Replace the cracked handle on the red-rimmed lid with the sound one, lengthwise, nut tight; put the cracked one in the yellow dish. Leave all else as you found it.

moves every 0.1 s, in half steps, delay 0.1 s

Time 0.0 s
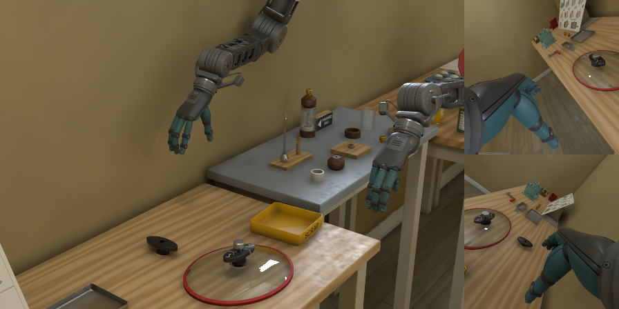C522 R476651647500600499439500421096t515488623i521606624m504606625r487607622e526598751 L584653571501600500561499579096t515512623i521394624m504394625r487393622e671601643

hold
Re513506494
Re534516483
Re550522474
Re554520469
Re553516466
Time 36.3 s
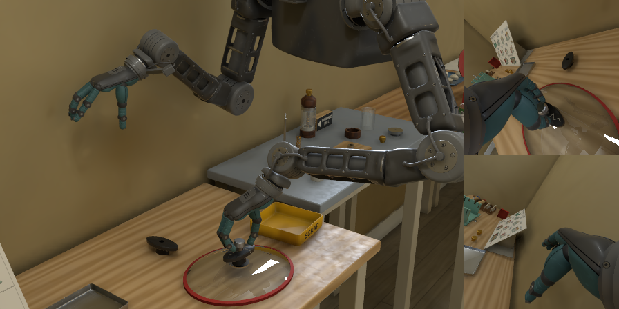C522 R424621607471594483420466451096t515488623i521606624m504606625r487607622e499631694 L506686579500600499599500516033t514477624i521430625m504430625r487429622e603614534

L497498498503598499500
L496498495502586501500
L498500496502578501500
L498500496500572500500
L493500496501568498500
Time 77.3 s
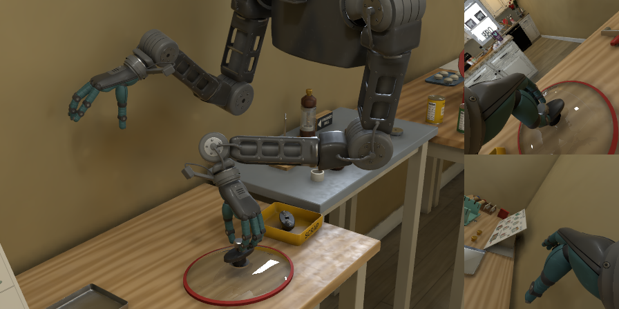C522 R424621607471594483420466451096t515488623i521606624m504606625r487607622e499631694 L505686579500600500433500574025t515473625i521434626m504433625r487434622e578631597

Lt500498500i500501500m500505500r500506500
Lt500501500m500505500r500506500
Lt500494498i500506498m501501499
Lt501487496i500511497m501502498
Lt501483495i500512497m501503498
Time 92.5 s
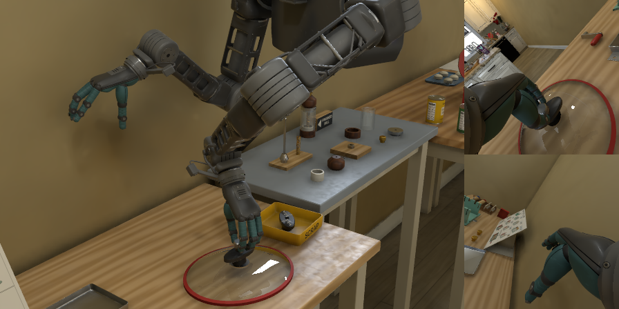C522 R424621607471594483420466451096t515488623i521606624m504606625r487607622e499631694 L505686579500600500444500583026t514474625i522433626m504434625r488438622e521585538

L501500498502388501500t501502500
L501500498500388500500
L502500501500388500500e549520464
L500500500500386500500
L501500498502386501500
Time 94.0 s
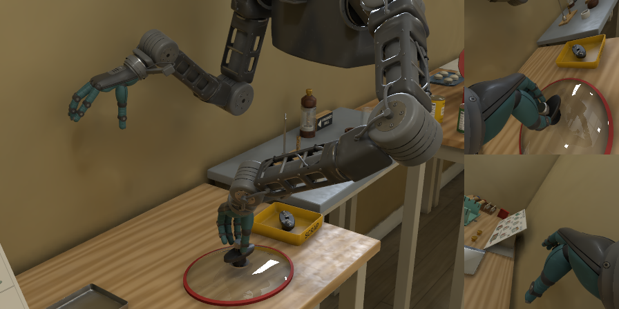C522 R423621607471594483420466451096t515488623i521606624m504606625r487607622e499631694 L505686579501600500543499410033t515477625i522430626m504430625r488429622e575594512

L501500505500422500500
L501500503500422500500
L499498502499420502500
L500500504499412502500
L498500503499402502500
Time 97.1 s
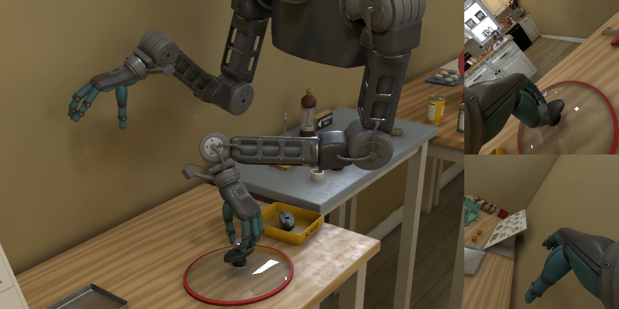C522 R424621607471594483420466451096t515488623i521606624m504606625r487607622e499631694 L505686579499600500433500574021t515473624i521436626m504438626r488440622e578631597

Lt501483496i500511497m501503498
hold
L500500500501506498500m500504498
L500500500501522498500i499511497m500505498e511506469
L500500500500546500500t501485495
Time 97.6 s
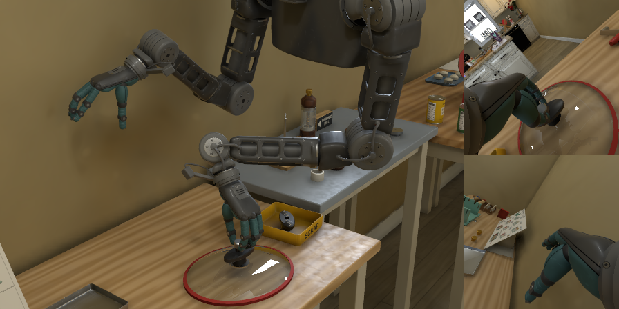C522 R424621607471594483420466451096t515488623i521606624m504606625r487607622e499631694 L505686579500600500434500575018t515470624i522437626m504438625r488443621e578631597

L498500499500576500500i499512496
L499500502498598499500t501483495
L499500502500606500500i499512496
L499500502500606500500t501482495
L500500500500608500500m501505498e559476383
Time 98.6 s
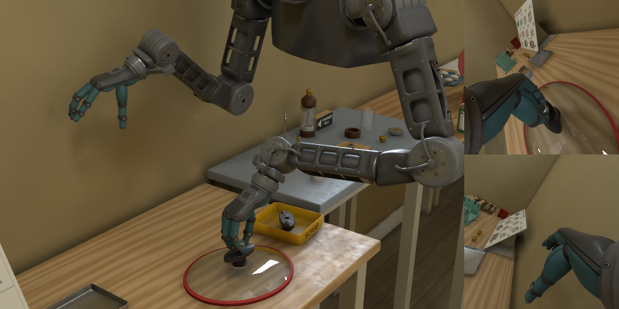C522 R424621607471594483420466451096t515488623i521606624m504606625r487607622e499631694 L505686579501600499587500550018t515470624i522437626m504437625r488443621e603623548

L499500502502606501500e476428390
L499500502502604501500
L499500502502596501500
L499500502502588501500
L499500502501580498500
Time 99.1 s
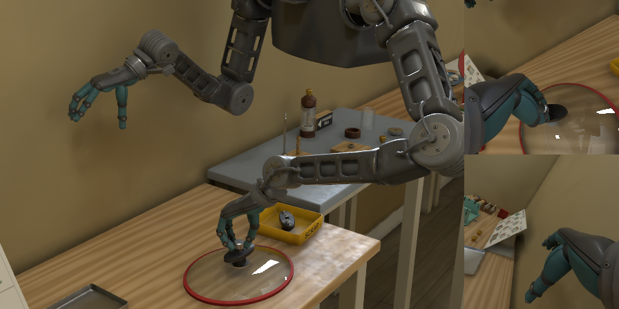C522 R424621607471594483420466451096t515488623i521606624m504606625r487607622e499631694 L505686579500600499592500461018t515470624i522438626m504437625r488443621e595605521

L498500503501572498500
L499500502501568498500
L499500502500568500500
L497500501500566500500
L499500502500566500500
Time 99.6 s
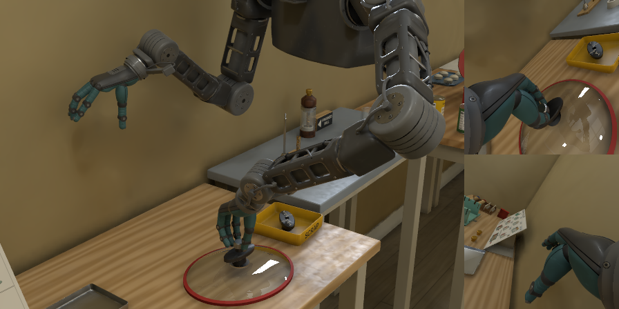C522 R424621607470594483420466451096t515488623i521606624m504606625r487607622e499631694 L505686579499600499550500413018t516470624i522438626m504438625r488443621e574590509

L499500502501572498500
L499500502499586497500
L499500502500598500500
L499500502500606500500e418510535
L499500502500610500500
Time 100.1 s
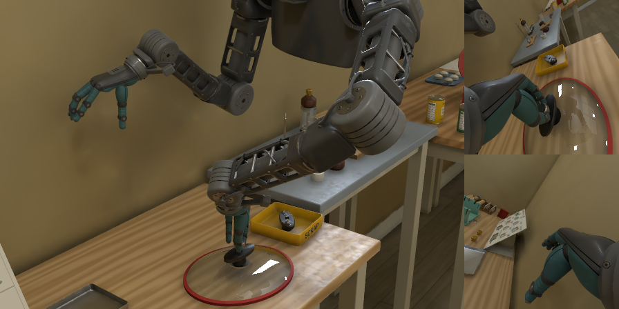C522 R424621607471594483420466451096t515488623i521606624m504606625r487607622e499631694 L505686579499600500477500403017t516470624i522437626m504438625r488443621e559589512

L499500502498610499500
L499500502498610499500e411498551
L499500502498610499500
L499500502498610499500
L499500502498608499500e432488555
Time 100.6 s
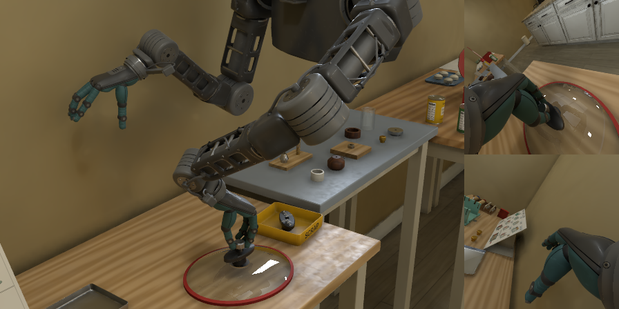C522 R423621607471594483420466451096t515488623i521606624m504606625r487607622e499631693 L505686579499600501406500465018t516470624i522437626m504438625r488443621e537588523

L499500502498608499500
L500502500497610501500e466504540
L500500500497606501500
L500500500498596499500
L498500499500588500500
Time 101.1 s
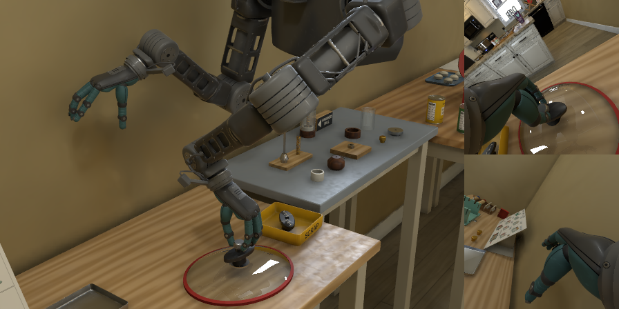C522 R424621607471594483420466451096t515488623i521606624m504606625r487607622e499631694 L505686579500600500418500558017t518470625i521437626m504438625r488443621e525587535

L500500500500578500500i499514495e493498508
L497500501499568502500e489492507
L501502505500556500500t496481493m500506497e455454531
L501500503500544500500e435424550
L502500501500524500500t492483494e456444539
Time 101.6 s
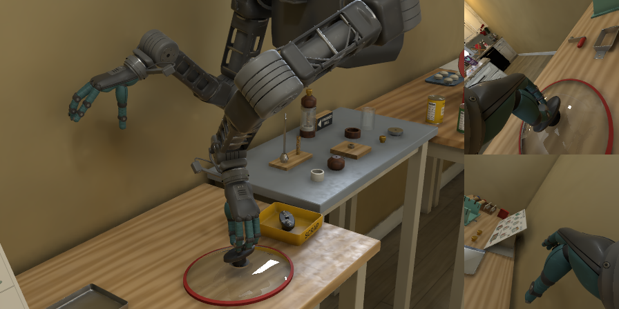C522 R424621607471594483420466451096t515488623i521606624m504606625r487607622e499631694 L504686579500600500464500593015t522468624i521438626m504438625r488443621e518581539

hold
L503500499
Lt490483494m501506497
Lt493489496i499508497m501504498
L502498501t498497500i500502500m500501500
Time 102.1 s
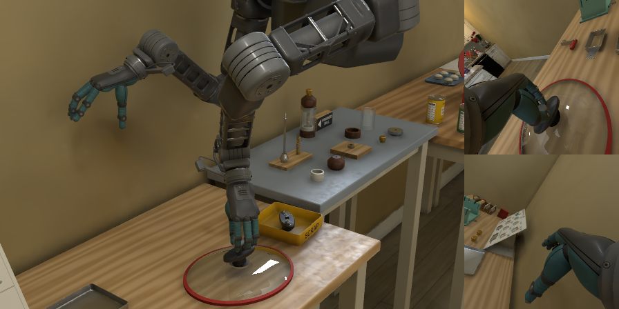C522 R423621607471594483420466451096t515488623i521606624m504606625r487607622e499631694 L504686579500600500474500597015t522468624i521438626m503438625r488443621e512574544

Lt500501500i500498500m500498500r500498500
L502498501t500503500i500496500m500496500r500496500
L502494501500494500500t499506500i500493500m500493500r500490500
L502482501500474500500t495518499i500482499m500483500r500480500e521516473
L500468500500450500500t494515500i500486500m500486501e537528454
L499456497500426500500t495510500r500487500e539522451
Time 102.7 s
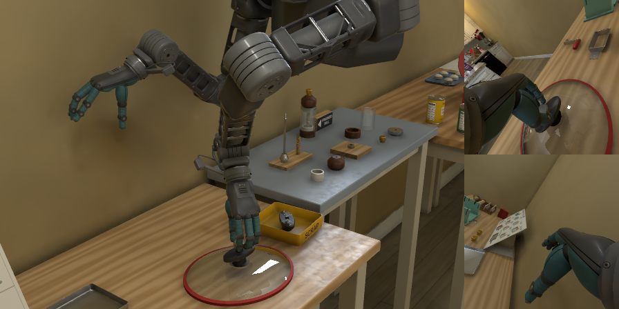C522 R423621607471594483420466451096t515488623i521606624m504606625r487607622e499631694 L504684579500600500467500594032t521477625i521429626m503430625r488433621e514575542

L503444499500414500500t497502500i500499500m501498500e534504455
L516430505500420500500e532486451
L531420507501432498500t499499500e534476448
L537414508501444498500
L535418507500454500500
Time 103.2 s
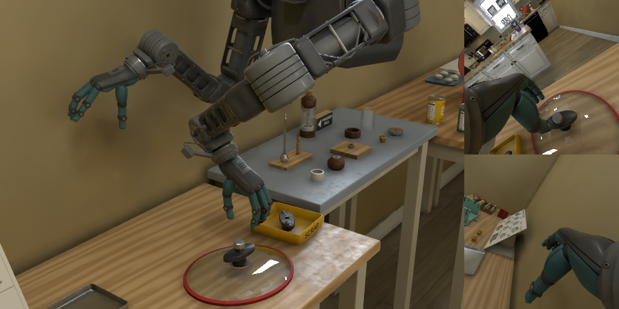C522 R424621607471594483420466451096t515488623i521606624m504606625r487607622e499631694 L508668580500600500415500553050t516486624i521421625m504421625r488420621e523575529

L528438508500464500500
L520458505500476500500
L511480502
hold
L500500500501500498500
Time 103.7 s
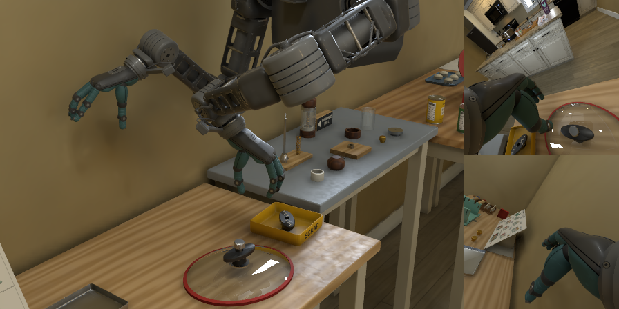C522 R424621607471594483420466451096t515488623i521606624m504606625r487607622e499631694 L514654581500600500404500527050t516486624i521421625m504421625r488420621e530571521

hold
L500500500500500500500
L500502500
hold
hold
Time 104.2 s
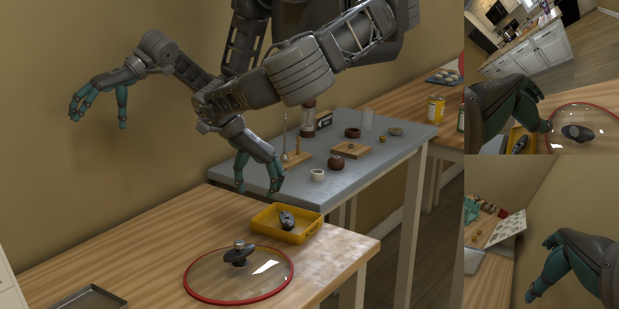C522 R424621607471594483420466451096t515488623i521606624m504606625r487607622e499631694 L514654581500600500404500527050t516486624i521421625m504421625r488420621e530571521

hold
hold
hold
hold
hold
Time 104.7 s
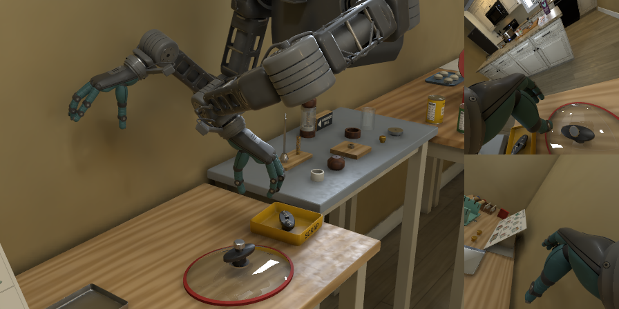C522 R424621607471594483420466451096t515488623i521606624m504606625r487607622e499631694 L514654581500600500404500527050t516486624i521421625m504421625r488420621e530571521

hold
hold
hold
hold
hold
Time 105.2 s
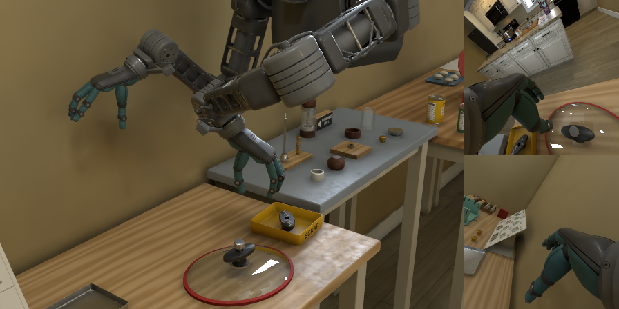C522 R424621607471594483420466451096t515488623i521606624m504606625r487607622e499631694 L514654581500600500404500527050t516486624i521421625m504421625r488420621e530571521

done
